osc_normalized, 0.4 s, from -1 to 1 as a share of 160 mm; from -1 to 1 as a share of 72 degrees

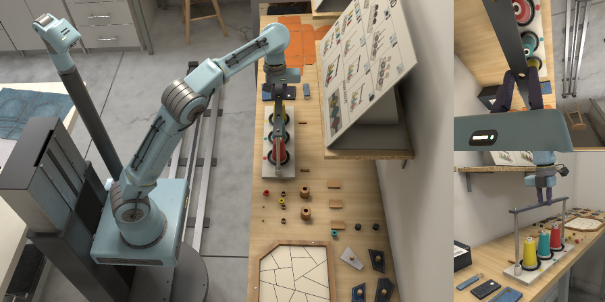R 512 300 229, 0 -17 -99, -100 0 0, 23. Base. Camera 538 -698 1169, -13 63 -77, 99 9 -10

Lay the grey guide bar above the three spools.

[0.002, -0.002, -0.024, 0.005, 0.001, 0.000, -0.07, 0.000, 0.000, 0.000]
